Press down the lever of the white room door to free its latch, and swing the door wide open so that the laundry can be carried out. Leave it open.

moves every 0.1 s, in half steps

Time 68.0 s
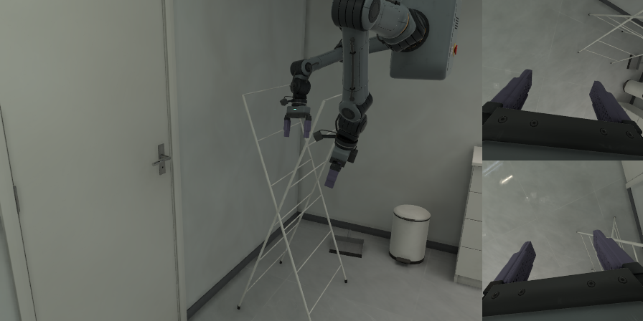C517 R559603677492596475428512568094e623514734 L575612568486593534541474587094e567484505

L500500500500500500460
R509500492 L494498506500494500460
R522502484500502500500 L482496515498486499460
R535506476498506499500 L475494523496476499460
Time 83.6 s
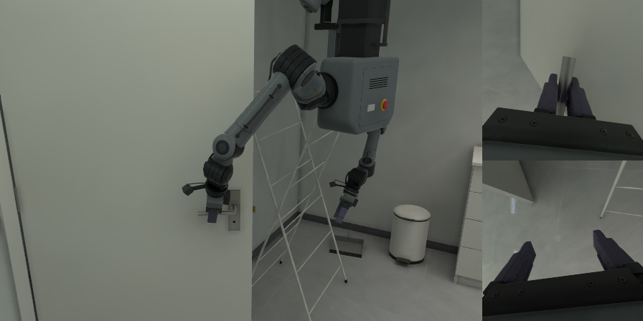C517 R610701677460591485516523596094e670603750 L476642553487589544502455589020e535520529

L492492455499506502500
L492492468500504500500
L493492483
L494492494
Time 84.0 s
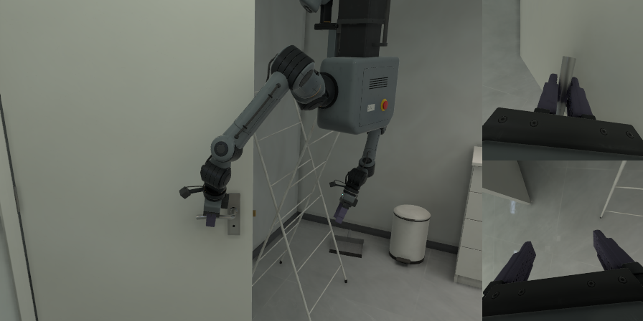C517 R610701677460591485516523596094e670603750 L475642546488588545506455589020e534520529

hold
hold
L496498499500500500500
hold
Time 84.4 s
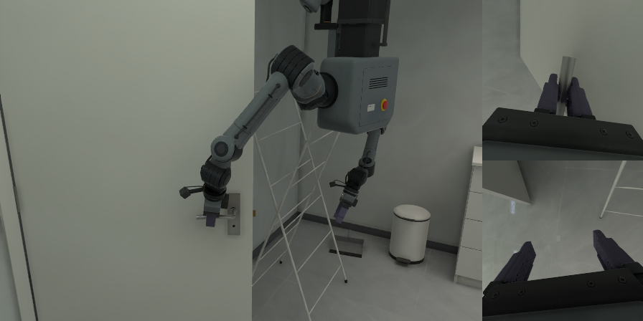C517 R610701677460591485516523596094e670603750 L475642545488588545506455589020e534520529

hold
hold
L497498501
L498500499
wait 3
L498500499500500500500
hold
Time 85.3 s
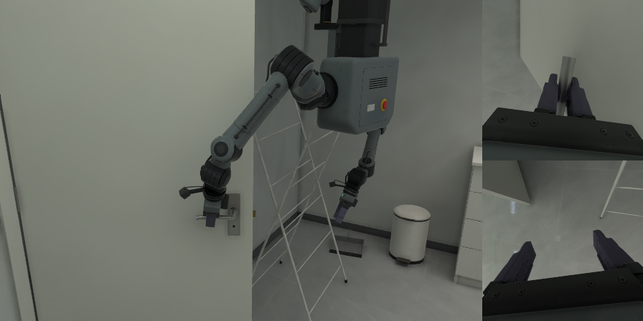C517 R610701677460591485516523596094e670603750 L475642545488588545506455589020e534520529

hold
hold
L499500502500500500526
hold
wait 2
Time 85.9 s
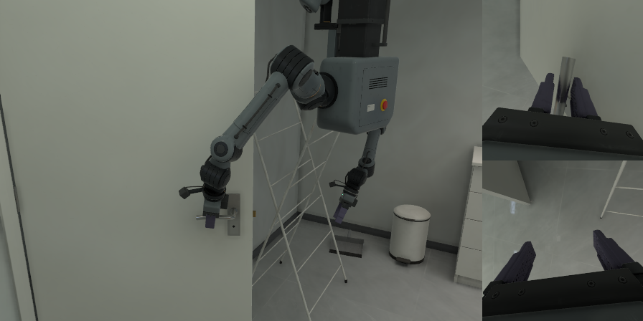C517 R610701677460591485516523596094e670603750 L475642545488588545506455589029e534520529

hold
hold
L501498498
L500482494498498499500
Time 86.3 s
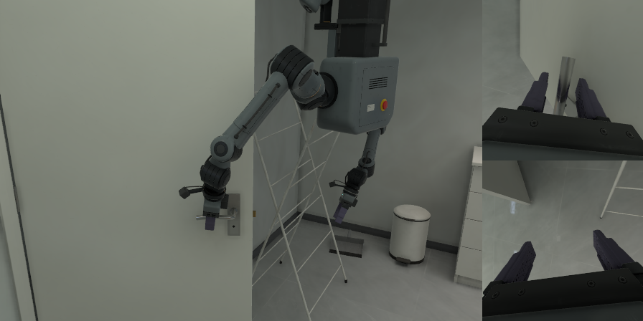C517 R610701677460591485516523596094e670603750 L475642545488588545506455589046e534520529

L499460485499498497500
L503442473
L506434462499500496500
L511436460
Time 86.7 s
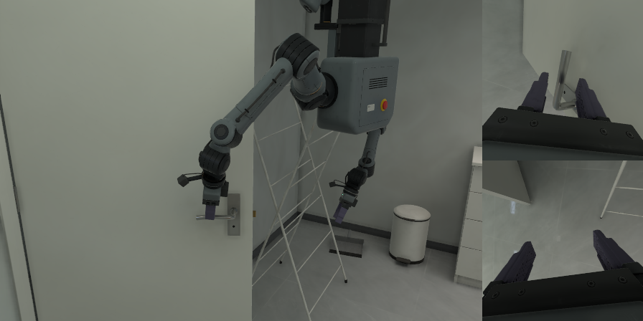C517 R610701677460591485516523596094e670603750 L476628538490589544504456590046e537512531

L515442461501500496500
L518456464
L517468468501498498500
L511482480
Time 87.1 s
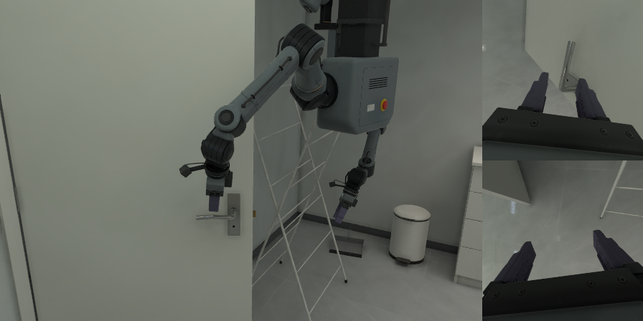C517 R610701677460591485516523596094e670603750 L480619531491589544502456590046e541506533

L504494493
hold
hold
hold
B497497500
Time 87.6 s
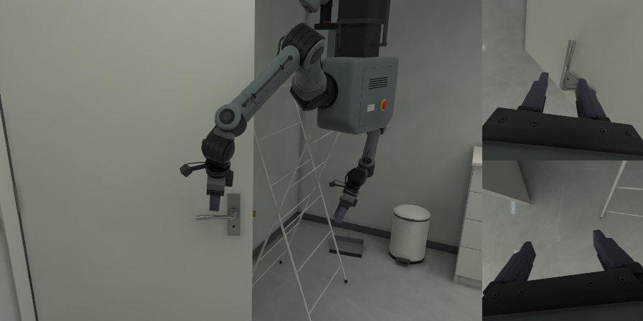C517 R610701677460591485516523596094e670603750 L480619531491589545503455589046e541506533

B491490499
B483482499
B475474499
B468467498
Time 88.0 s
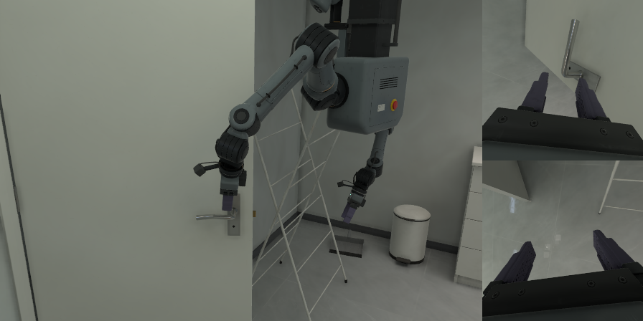C517 R622701677460591485516523596094e680603750 L492619531491589545503455589046e551506534

B463461498
B460457498
B458454497
B456453497
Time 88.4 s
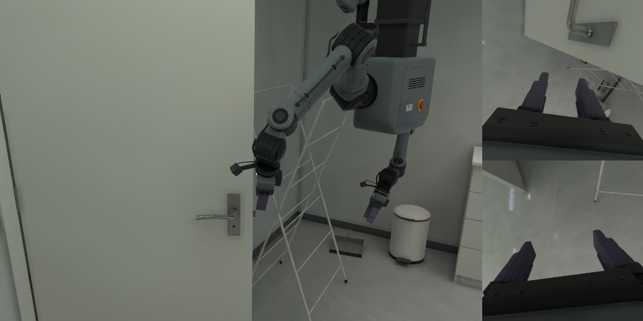C517 R649701677460591486517523596094e706603750 L518619532492589545504455589046e576506534

B456453497
B457455498
L500500500 B460458498
B465463498
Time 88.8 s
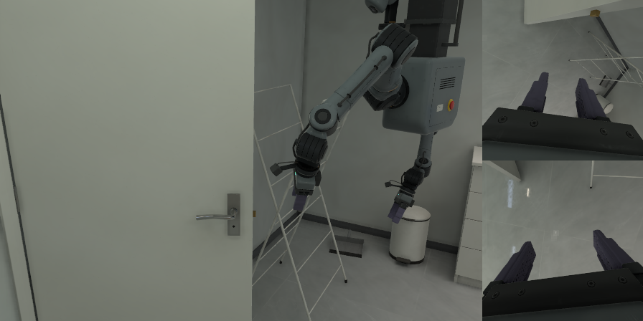C517 R677701677460591486518523596094e735603749 L544619533492589545504455589046e603506535

B470468498
B476474499
B484482499
B491491499
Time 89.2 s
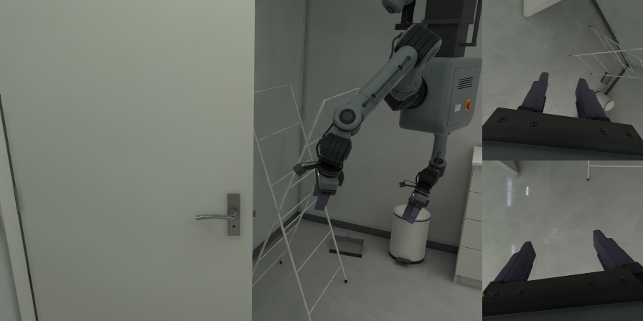C517 R691701677460591486518523596094e752603749 L558619533492589545504455589046e619506535

hold
hold
hold
hold
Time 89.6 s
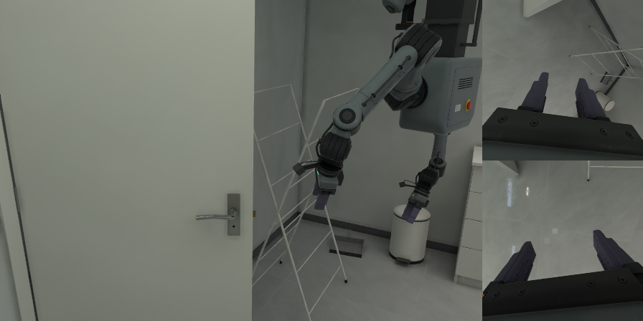C517 R690701677460591486518523596094e752603749 L558619533492589545505455589046e619506535

hold
hold
hold
L496498520492500499500
L488498542484500499500
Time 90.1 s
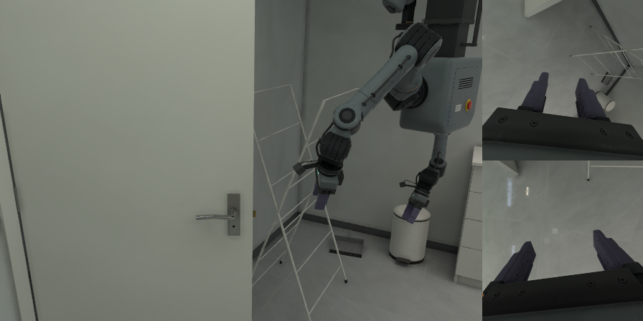C517 R691701676460591486518523596094e752603749 L558619534492589544504456590046e619505535

L483496558477500499500
L479496569473500497500
L474494578471498499500
L468492582469498498500
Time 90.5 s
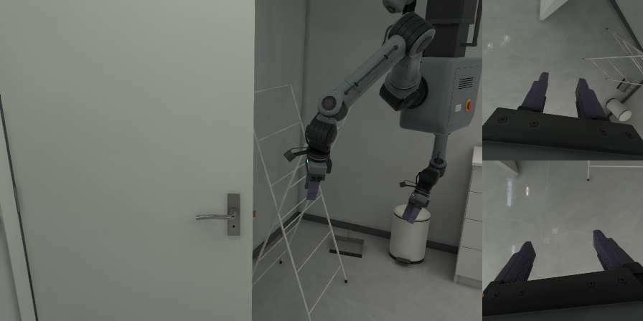C517 R691701676460591486518523596094e753603748 L553618550493597524503476597046e615498541

L466490582467500497500
L463490580465500497500
L457488578465500497500
L451488576467500497500
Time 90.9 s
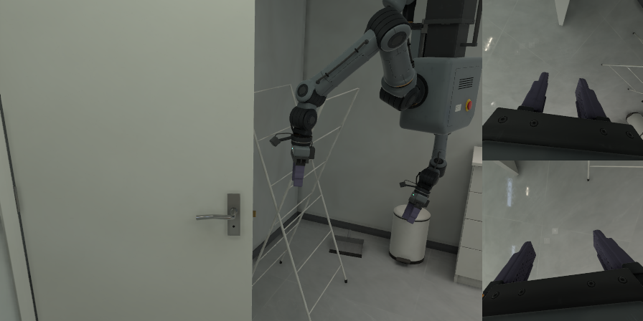C517 R691701676460591486518523596094e753603748 L544615567495600498503502600046e601495551

L443486570466500499500
L435484563466500499500
L430484552471500499500
L427484543475500498500e422538564
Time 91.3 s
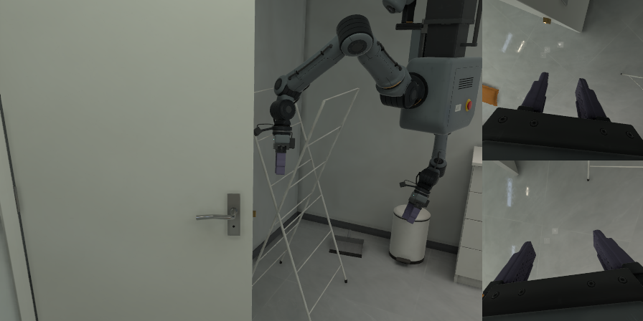C517 R691701677460591486518523596094e753603748 L531612581496596474503526596046e581500564

L418482530477500499500
L410480516479500499500
L406480502479500499500
L408482490479500499500
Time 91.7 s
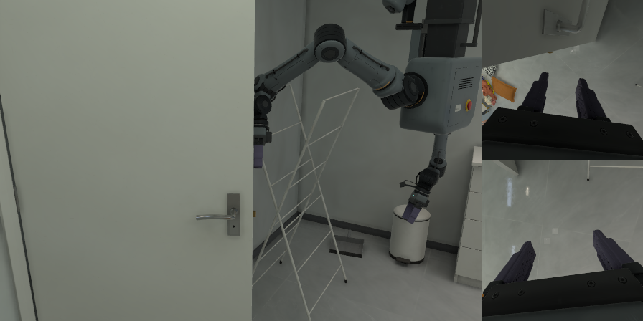C517 R691701677460591486518523596094e753603748 L511608585498591458502542591046e567505583

L422486474484500499500
L440488459487502500500
L461492451
L482496454496500501500
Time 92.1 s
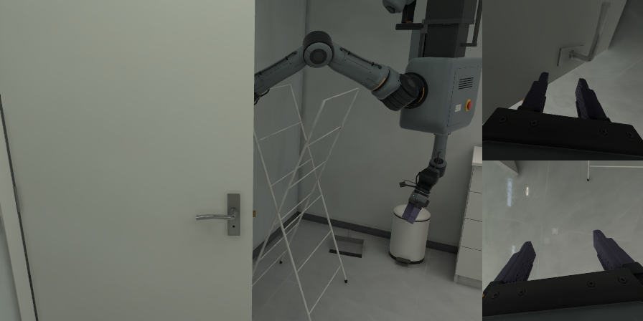C517 R691701677460591486518523596094e753603749 L498605578498586450503550586046e562509595

L493498458497502501500
L498500461499506502500
L501500458499506502500
L501500448499508502500
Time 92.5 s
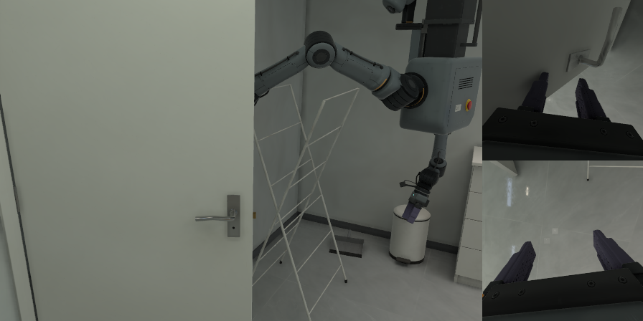C517 R691701677460591486518523596094e753603749 L497605568496586449505551586045e563509590

L501500441501510503500
L500500437501510503500
L499500428499510502500
L498500419499512502500
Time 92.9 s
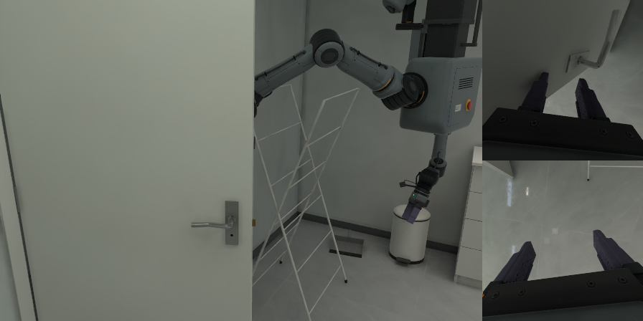C517 R691701677460591486518523596094e753603749 L497605554491586450511551585045e567508579

L494500411499514504500
L491500406501514504500
L488500403501514503500
L484500402499516502500
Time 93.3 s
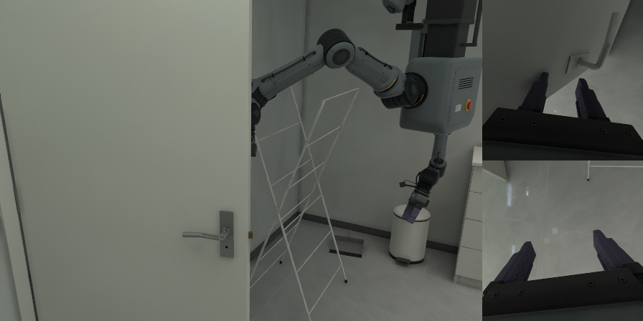C517 R691701677460591486518523596094e753603749 L495605534483586452519551584045e572509569

L482500403499516504500
L479498406501514504500
L477498412501514504500
L477498418501514504500
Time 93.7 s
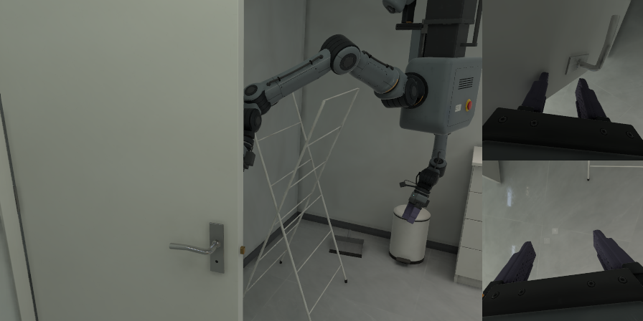C517 R691701676460591486518523596094e753603749 L490605513476586454527551581046e573513563

L478500427501512503500
L479500436501510503500
L479500444499510504500
L481500449499510504500
